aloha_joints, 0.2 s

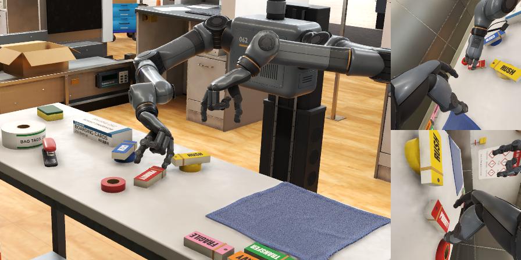R joints 60 33 -61 85 74 -31 -59, 691 76 59, 66 22 -72, -19 97 12, 46, tips 17 3 124, 27 89 125, 6 44 75, -13 40 66. L joints 50 85 -40 124 74 -59 19, 581 228 197, 14 11 -98, -83 56 -6, 48, tips 17 -2 124, 27 -90 125, 6 -44 75, -13 -40 67. Torso joints 666. Camera 1770 1225 662, -70 -64 -31, -68 73 3
[0.866, 1.478, -0.691, 2.164, 1.289, -1.031, 0.340, 0.50, 0.017, -0.002, 0.124, 0.027, -0.090, 0.125, 0.006, -0.044, 0.075, -0.013, -0.040, 0.067, 1.048, 0.582, -1.059, 1.485, 1.284, -0.539, -1.024, 0.48, 0.017, 0.003, 0.124, 0.027, 0.089, 0.125, 0.006, 0.044, 0.075, -0.013, 0.040, 0.066, 0.666]

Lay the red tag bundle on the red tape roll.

[0.866, 1.478, -0.690, 2.165, 1.289, -1.031, 0.340, 0.51, 0.017, -0.002, 0.124, 0.027, -0.090, 0.125, 0.006, -0.043, 0.074, -0.013, -0.040, 0.067, 1.011, 0.560, -1.073, 1.456, 1.264, -0.492, -1.047, 0.42, 0.017, 0.008, 0.124, 0.027, 0.086, 0.125, 0.006, 0.044, 0.075, -0.013, 0.040, 0.066, 0.666]
